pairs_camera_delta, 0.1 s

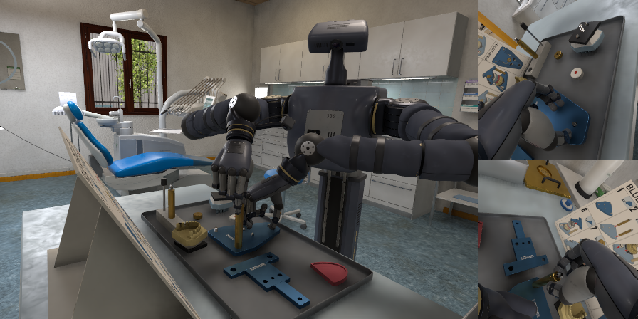R 0 95 612, -3 98 20, -20 19 -96, 8, tips 17 31 124, 16 63 126, 7 45 69, -10 41 62, -21 41 57. L 54 158 725, -3 98 20, 98 7 -16, 40, tips 15 -20 124, 24 -75 125, 6 -74 125, -10 -40 66, -22 -39 59. Camera 330, 3 -98 -20

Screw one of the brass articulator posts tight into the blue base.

R: position x=-1 y=+1 z=-1 rotation rx=+0.1 ry=+0.0 rz=+0.0 grip=+2 thumb thumb_x=-8 thumb_y=+0 thumb_z=-1 index index_x=+7 index_y=+1 index_z=-1 middle middle_x=+0 middle_y=+0 middle_z=-1 ring ring_x=+0 ring_y=+0 ring_z=+0 little little_x=+0 little_y=+0 little_z=+0 | L: position x=+2 y=+11 z=+1 rotation rx=+0.1 ry=+0.0 rz=-0.1 grip=+5 thumb thumb_x=+0 thumb_y=+4 thumb_z=+0 index index_x=+0 index_y=+0 index_z=+0 middle middle_x=+1 middle_y=-1 middle_z=+0 ring ring_x=+0 ring_y=+0 ring_z=+0 little little_x=+0 little_y=+0 little_z=+0
